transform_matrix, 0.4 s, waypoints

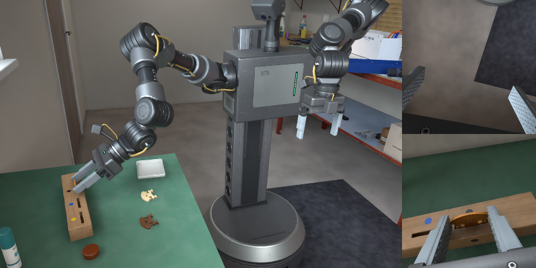R 455 -791 55, 15 -84 -53, -98 -17 0, 47. L 487 -88 142, 0 -1 -100, 1 100 -1, 110. Camera 1206 -671 518, -87 26 -41, 27 96 2
right matrix: 0.093 -0.985 0.147 0.455 -0.519 -0.174 -0.837 -0.791 0.850 0.001 -0.527 0.055; gripper: 0.047
left matrix: -1.000 0.008 0.002 0.487 0.008 1.000 -0.009 -0.088 -0.002 -0.009 -1.000 0.142; gripper: 0.110

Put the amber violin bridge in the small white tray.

right matrix: 0.095 -0.984 0.148 0.454 -0.518 -0.176 -0.837 -0.789 0.850 0.003 -0.527 0.070; gripper: 0.041
left matrix: -1.000 0.010 0.003 0.487 0.010 1.000 -0.013 -0.088 -0.003 -0.013 -1.000 0.143
